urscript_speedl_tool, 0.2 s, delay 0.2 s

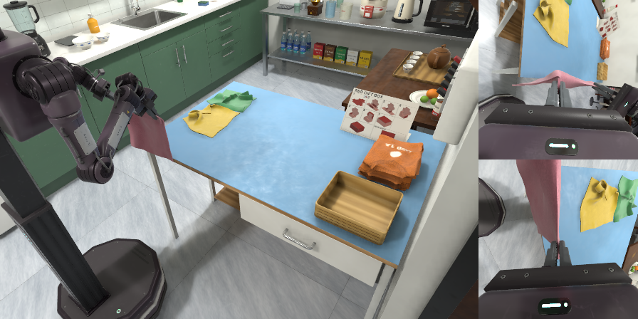R -405 706 1187, 24 91 33, 54 -41 73, 4. L -592 702 1323, 76 64 -6, 57 -71 -42, 3. Base. Camera 1739, -4 63 77, 100 6 0

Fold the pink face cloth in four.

speedl(in_tool([-0.002, 0.058, 0.105, 0.04, -0.04, -0.01]), a=5) # right
rq_move(255) # right
speedl(in_tool([0.064, -0.053, 0.086, -0.01, -0.03, 0.02]), a=5) # left
rq_move(255) # left
set_base([0.000, 0.000, 0.00])
